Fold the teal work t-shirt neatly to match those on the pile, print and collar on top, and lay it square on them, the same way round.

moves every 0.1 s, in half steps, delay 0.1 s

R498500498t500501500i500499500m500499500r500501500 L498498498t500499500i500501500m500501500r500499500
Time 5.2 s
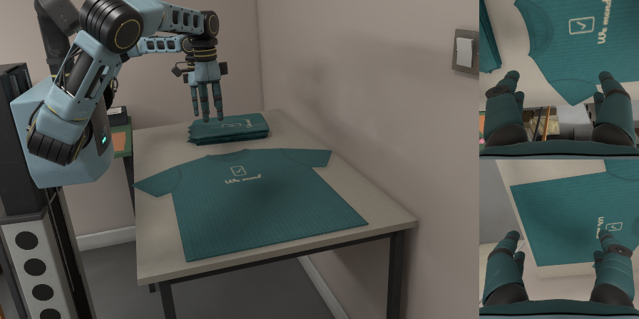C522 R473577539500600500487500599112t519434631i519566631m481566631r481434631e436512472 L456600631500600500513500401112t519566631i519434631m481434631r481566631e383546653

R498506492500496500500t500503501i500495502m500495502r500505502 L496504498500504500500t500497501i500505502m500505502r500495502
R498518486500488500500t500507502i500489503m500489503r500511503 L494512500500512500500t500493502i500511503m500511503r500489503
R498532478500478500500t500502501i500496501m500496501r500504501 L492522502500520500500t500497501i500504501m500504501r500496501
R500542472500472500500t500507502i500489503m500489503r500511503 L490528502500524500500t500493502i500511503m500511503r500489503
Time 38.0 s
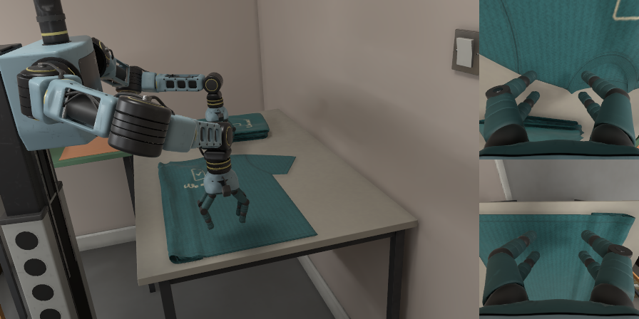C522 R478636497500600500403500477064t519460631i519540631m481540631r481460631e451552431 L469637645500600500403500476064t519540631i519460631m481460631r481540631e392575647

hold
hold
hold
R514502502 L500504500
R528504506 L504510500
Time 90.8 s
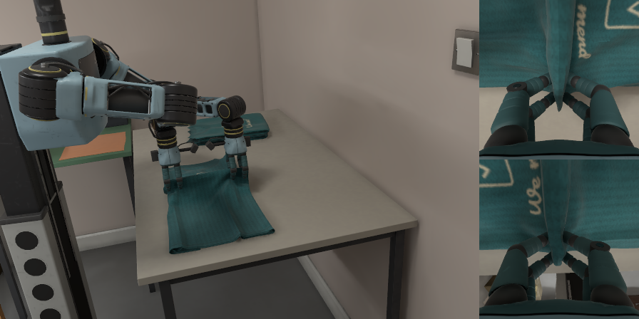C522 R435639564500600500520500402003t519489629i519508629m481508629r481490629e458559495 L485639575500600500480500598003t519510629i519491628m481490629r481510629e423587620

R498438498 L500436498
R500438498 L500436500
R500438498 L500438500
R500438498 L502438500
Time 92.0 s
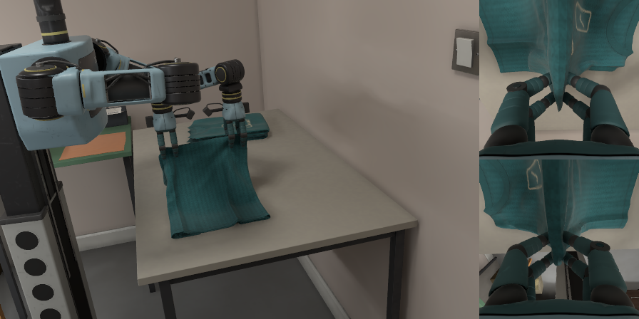C522 R435614564500600500520500402003t519489629i519508629m481508629r481490629e461547493 L486614575500600500480500598003t519510629i519491628m481490629r481510629e430574624

L498492498
hold
hold
R498498498
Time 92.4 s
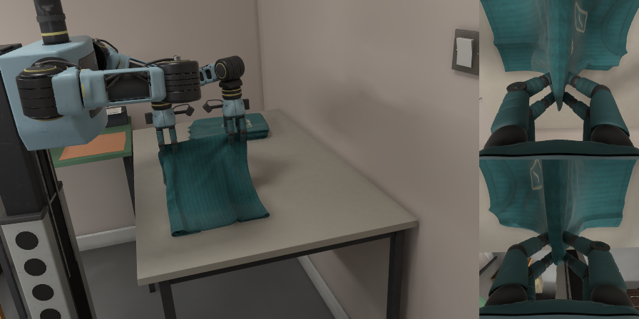C522 R435613564500600500520500402003t519489629i519508629m481508629r481490629e461547493 L486613575500600500480500598003t519510629i519491628m481490629r481510629e430573625

hold
hold
L498500498
hold
hold
L498500498
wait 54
R498488498 L498488498
R498478498 L498476498e508482502
R500466498 L500466498e512470508
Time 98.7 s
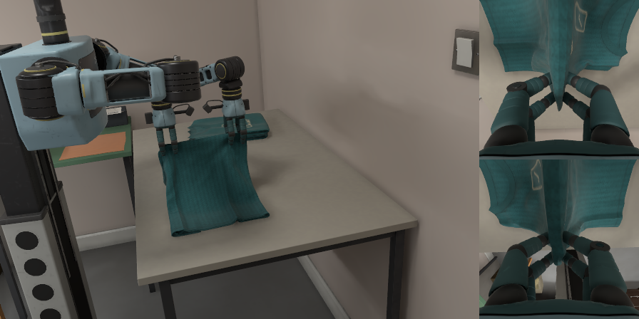C522 R435612564500600500520500402003t519489629i519508629m481508629r481490629e461546493 L486612575500600500480500598003t519510629i519491628m481490629r481510629e431573625

R500460498 L500460498e514460510
R500456498 L500456498e516454512
R498454498 L500452498e516448512
R500450498 L500448498e514448512
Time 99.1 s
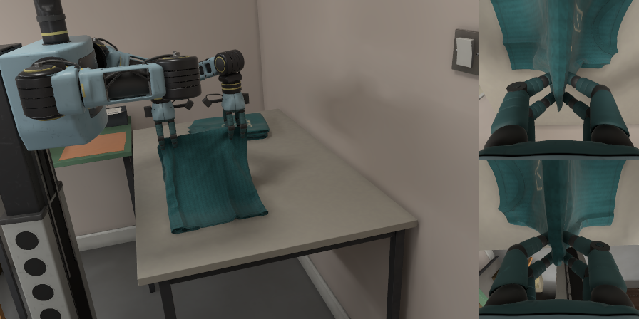C522 R436606564500600500520500402003t519489629i519508629m481508629r481490629e461543493 L487606575500600500480500598003t519510629i519491628m481490629r481510629e433566627

R500448498 L500446498e512450510
R500446498 L500444498e512448508
R500444498 L500444498e512446506
R500442498 L500442498e512444504
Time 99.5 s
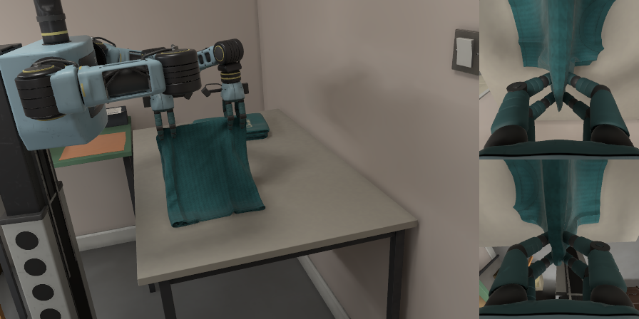C522 R436598564500600500520500402003t519489629i519508629m481508629r481490629e461540492 L487598575500600500480500598003t519510629i519491628m481490629r481510629e435558628

R502442498 L500440498e510450502
R502440498 L502438498e510454498
R502440498 L502438498e508448500
R502440498 L502440498e508444498
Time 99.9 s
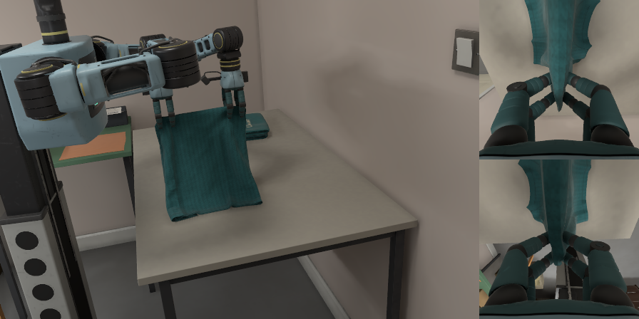C522 R436589564500600500520500402003t519489629i519508629m481508629r481490629e461536492 L487589575500600500480500598003t519510629i519491628m481490629r481510629e436550629

R500440498 L502440498e506442500
R500440498 L502438498e506452496
R500440498e498480498 L502438498e504452494
R502442496500498500500e496472498 L502440498500498500500e502452494
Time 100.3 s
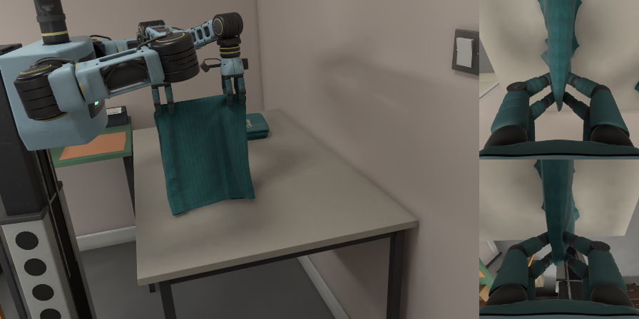C522 R437580564500600500520500402003t519489629i519508629m481508629r481490629e460532492 L488580575500600500480500598003t519510629i519491628m481490629r481510629e437542629

R502442496500496500500 L502442500e500454496
R504444494 L502444502500496500500e500456494
R504446494500494500500 L502444502500496500500e498456494
R504450492500494500500e494468494 L500448502500494500500e498458492
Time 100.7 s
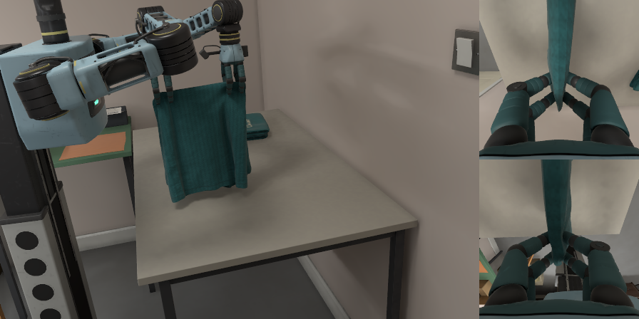C522 R438570564500600500522500402003t519489629i519508629m481508629r481490629e460527492 L489570576500600500478500598003t519510629i519491628m481490629r481510629e437534628

R504450492500494500500e490458490 L500450504500494500500e498458494
R504452492500494500500e490458490 L500452504502494500500e496458494
R504456492500494500500 L500456504502494500500e496464492
R504460492500494500500t499526484 L500458504500494500500e498470492
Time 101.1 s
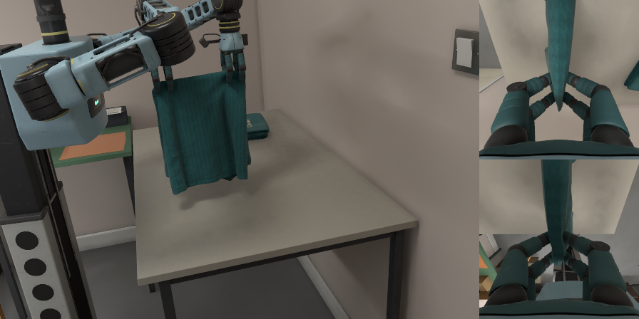C522 R439563563500600500525500403003t519489629i519508629m481508629r481490629e458521491 L489563577500600500475500597003t519510629i519491628m481490629r481510629e436528627

R502464492500494500500 L502464502500494500500e496470492
R502474494 L500474502e498480494
hold
hold
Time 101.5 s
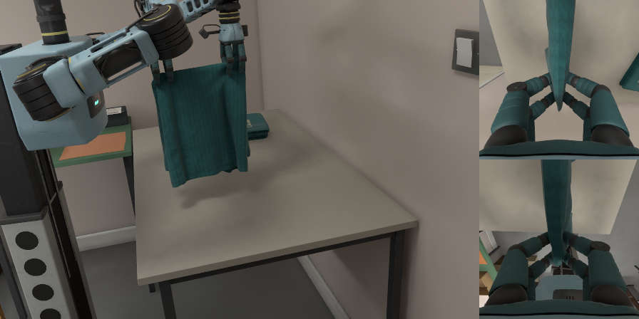C522 R440558563500600500528500404003t519489629i519508629m481508629r481490629e458519490 L490558577500600500472500596003t519510629i519491628m481490629r481510629e435524627

L498496498
R496498498
hold
hold
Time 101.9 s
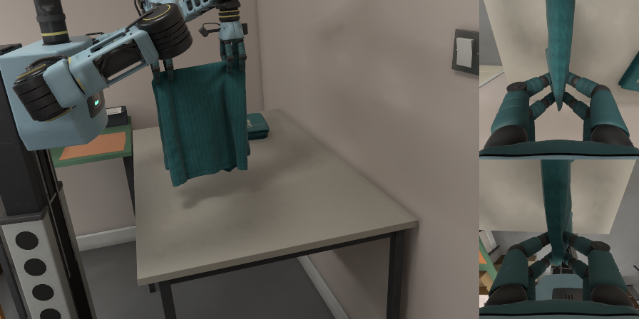C522 R440558563500600500528500404003t519489629i519508629m481508629r481490629e458519490 L490558577500600500472500596003t519510629i519491628m481490629r481510629e435524626

hold
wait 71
B500504501
B501511504
B501520507
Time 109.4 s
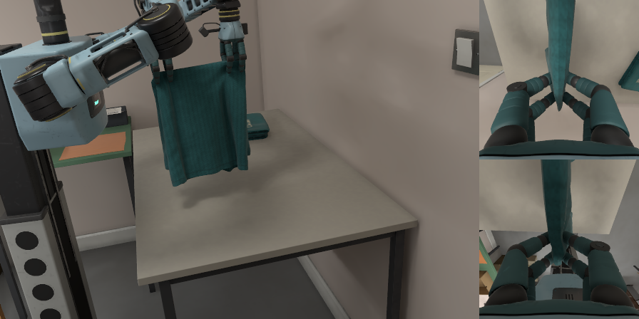C522 R439558563500600500528500404003t519489629i519508629m481508629r481490629e458519493 L490558578500600500472500596003t519510629i519491628m481490629r481510629e435524629

R496500506 B502528511
B502536514
B503543517
B503550518
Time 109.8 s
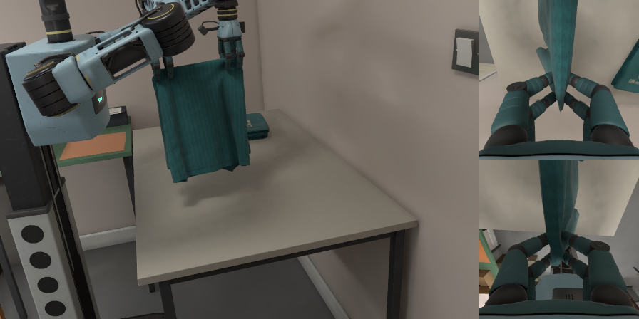C522 R437558578500600500531500405003t519489629i519508629m481508629r481490629e458519510 L487558594500600500469500595003t519510629i519491628m481490629r481510629e430524645

B503555520
B503559522
B503562524
B504564524
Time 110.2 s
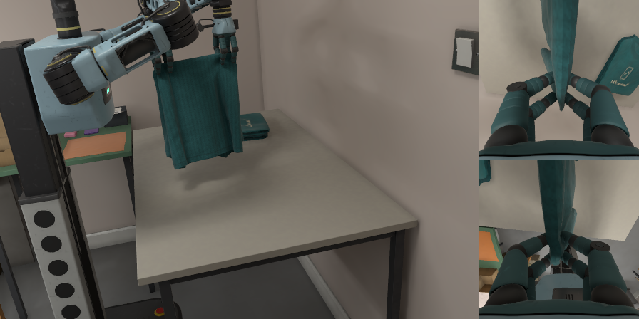C522 R432558605500600500537500407003t519489629i519508629m481508629r481490629e457519539 L481558624500600500463500593003t518510629i519491628m481490629r481510629e420524672

B504565524
B504564524
B503563524
B503559523
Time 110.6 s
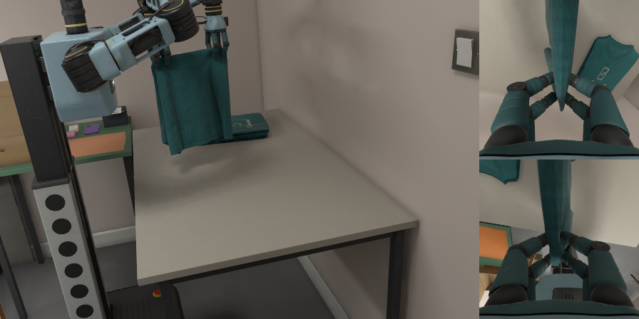C522 R425558636500600500543500410003t519489629i519508629m481508629r481490629e454519571 L472558659500600500457500590003t518510629i519491628m481491629r481510629e408524702

B503555521
B503550519
B503544516
B502537514
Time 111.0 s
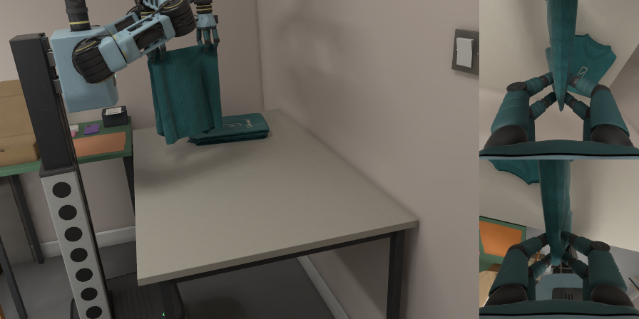C522 R416558661500600500548500413003t519489629i519508629m481508629r481490629e450519597 L462558687500600500452500588003t518510629i519491628m481491629r481510629e397524724

B502529511
B501521508
B501512504
hold
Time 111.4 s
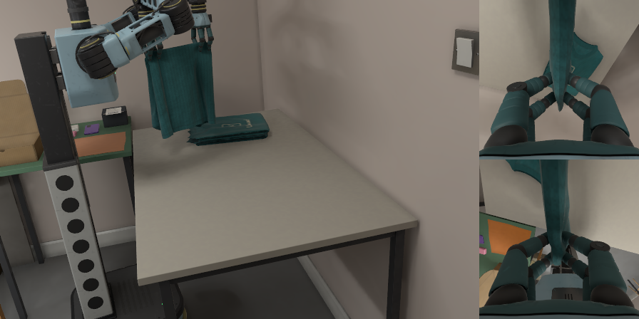C522 R411558674500600500551500414003t519489629i519508629m481508629r481490629e447519608 L456558701500600500449500586003t518510629i519491628m481491629r481510629e391524734

hold
hold
L498498498500498500500
hold
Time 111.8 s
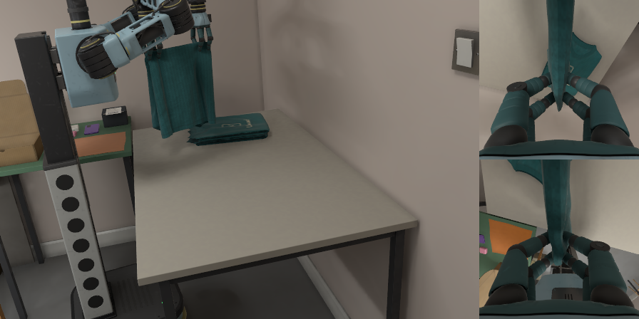C522 R412558673500600500551500414003t519489629i519508629m481508629r481490629e447519608 L457558700500600500449500586003t518510629i519491628m481491629r481510629e391524734

hold
hold
hold
hold
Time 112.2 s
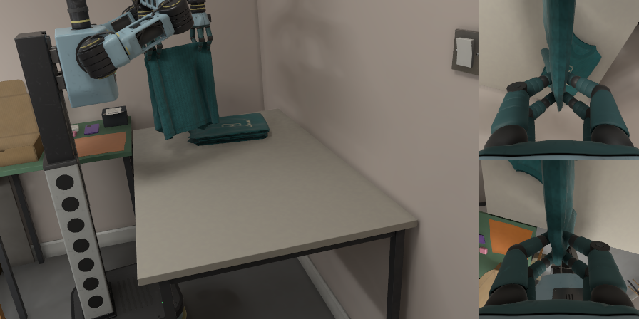C522 R411558674500600500551500414003t519489629i519508629m481508629r481490629e447519608 L456558701500600500449500586003t518510629i519491628m481491629r481510629e391524735

hold
hold
hold
hold
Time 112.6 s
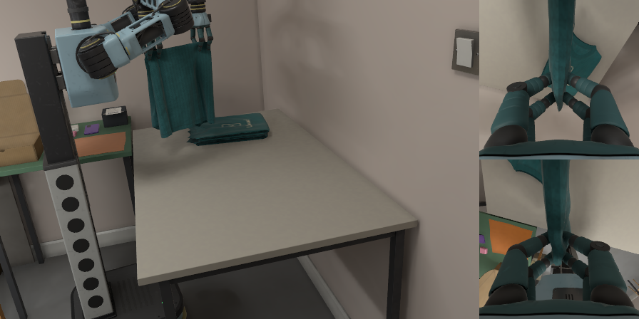C522 R411558674500600500551500414003t519489629i519508629m481508629r481490629e447519608 L456558701500600500449500586003t518510629i519491628m481491629r481510629e391524735

hold
hold
hold
hold
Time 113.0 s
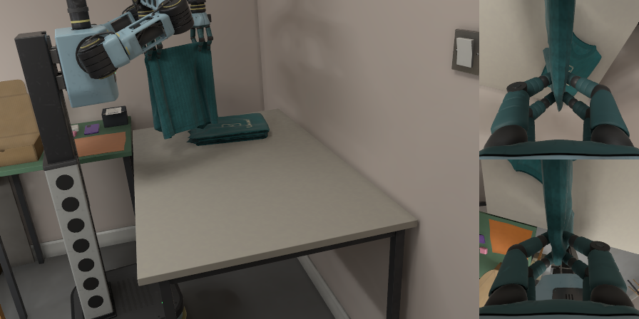C522 R411558674500600500551500414003t519489629i519508629m481508629r481490629e447519608 L456558701500600500449500586003t518510629i519491628m481491629r481510629e391524735

hold
hold
hold
hold
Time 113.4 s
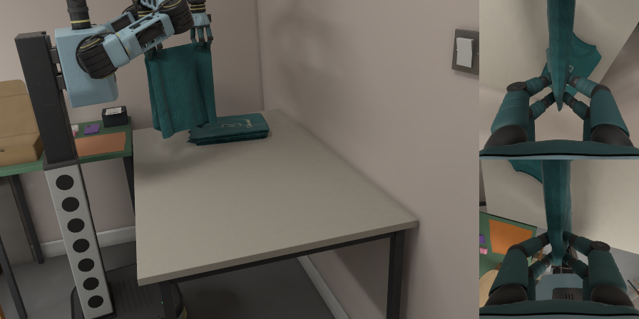C522 R411558674500600500551500414003t519489629i519508629m481508629r481490629e447519608 L456558701500600500449500586003t518510629i519491628m481491629r481510629e391524735

hold
hold
hold
hold
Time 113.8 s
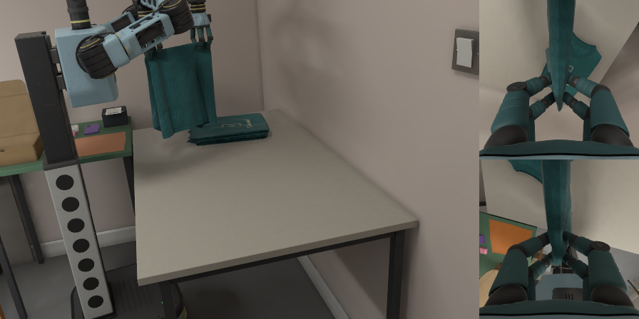C522 R411558674500600500551500414003t519489629i519508629m481508629r481490629e447519608 L456558701500600500449500586003t518510629i519491628m481491629r481510629e391524735

hold
hold
hold
hold
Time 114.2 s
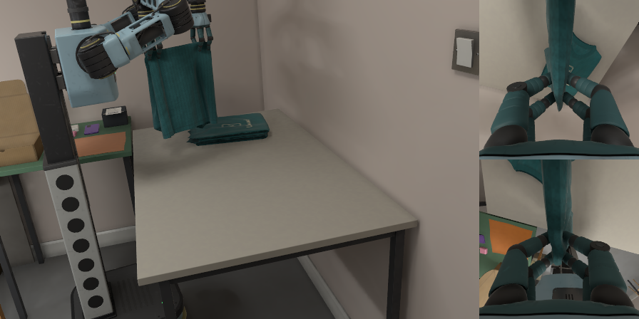C522 R411558674500600500551500414003t519489629i519508629m481508629r481490629e447519608 L456558701500600500449500586003t518510629i519491628m481491629r481510629e391524735

hold
hold
R498498498500496500500 L492498504500496500500
R498498500500490500500e496488498 L488498510500492500500
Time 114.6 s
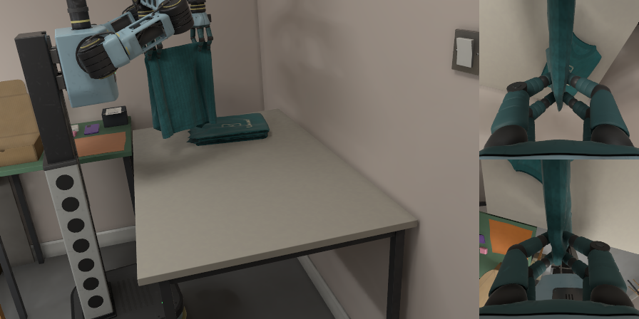C522 R411558674500600500551500414003t519489629i519508629m481508629r481490629e447519608 L456558701500600500448500586003t518510629i519491628m481491629r481510629e391524735

R496498500500486500500e496484496 L482498518500488500500
R496498500502486500500 L480498522502486500500
R494498500502484500500 L478498524502484500500
R494498500502484500500 L478498524500482500500
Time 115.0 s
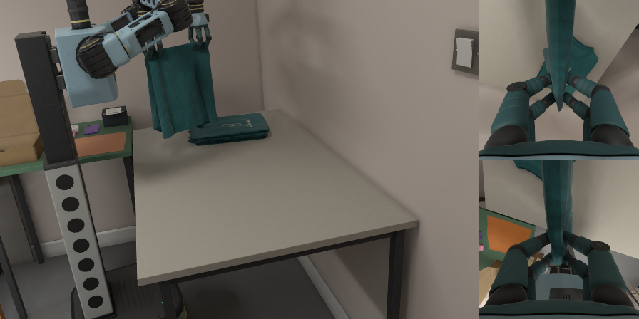C522 R411558674500600500557500418002t519489629i519508629m481508629r481490629e447517608 L453558704500600500443500582003t518510629i519491628m481491629r481510629e388524737

R494498500500482500500 L476498524500482500500
R496498500500482500500 L474498526500482500500
R494500502500480500500 L472498528500480500500
R494500502500480500500 L472498528500480500500
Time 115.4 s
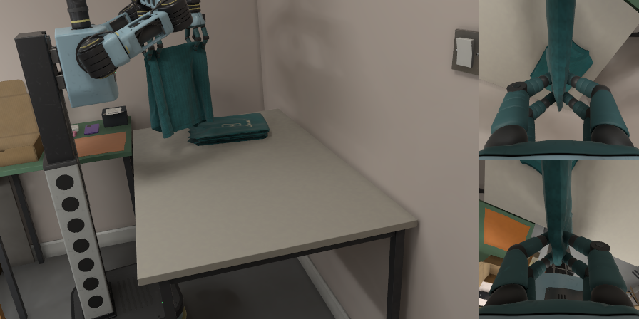C522 R410558675500600500566500425002t519489629i519508629m481508629r481490629e446518609 L449558709500600500434500575003t518510629i519491628m481491629r481510629e384525740

R494500502500480500500 L470498530500478500500
R494498502500480498500 L468498530500478500500
R494498502500478498500 L466498530500478500500
R494498502502478500500 L466498528500478502500
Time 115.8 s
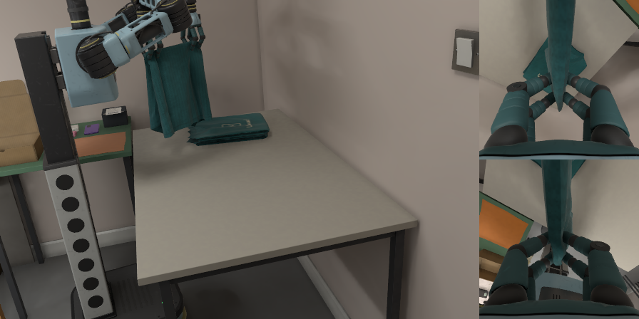C522 R410558676500600500573500432002t519489629i519508629m481508629r481490629e446518610 L445558714501600500427501568003t518510629i519491628m481491629r481510629e378526744

R494498502502476500500 L464498528500478502500
R496498502500478500500 L464498528500478502500
R496498502500476500500 L462498528502478500500
R494500504500476500500 L460498528502476500500
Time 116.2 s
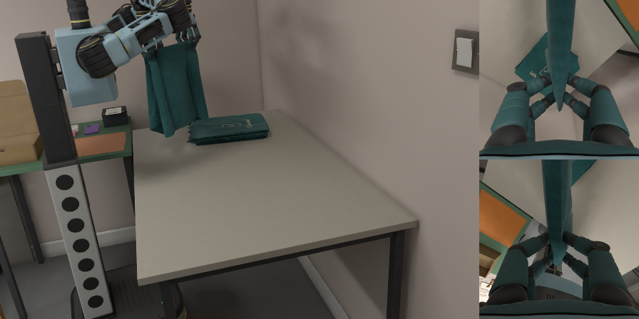C522 R409558677500600500581500441002t519489629i519508629m481508629r481490629e445519611 L440558719500600500419500559003t518510629i519491628m481491629r481510629e373527746

R494500504500476500500e494494504 L458498528500476500500
R494500504500476500500 L458498528500476500500
R494498504500476500500e490484502 L458498526500476500500
R494498504500476500500 L456498526500476502500e456502512
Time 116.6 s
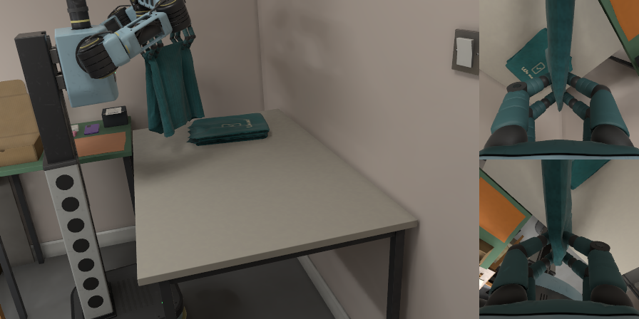C522 R408558678500600500588500452002t519489629i519508629m481508629r481490629e444518612 L433558724501600500412501548003t518510629i519491628m481491629r481510629e366529749

R492500506502476500500 L454500524500474502500
R492500506502476500500 L454500524500474502500
R492502506502476500500 L452502524500476500500
R492504506500476500500 L452502524500476500500
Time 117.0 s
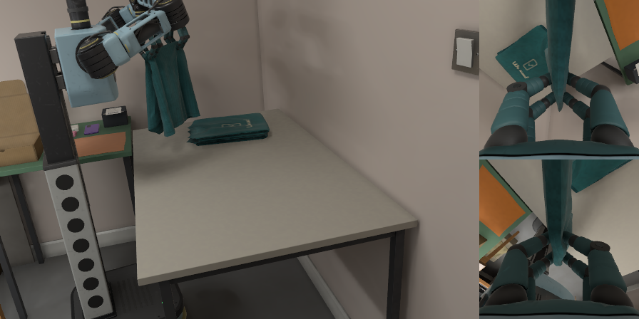C522 R407558679500600500593500464002t519489629i519508629m481508629r481491629e443517613 L426558728500600500407500536003t518510629i519491628m481491629r481510629e358530751

R492504508500476500500 L452504522500476500500
R492506508500476500500 L452504520500476500500
R492506508500478500500 L452504518500476500500
R492506506502478500500 L454506516500478500500
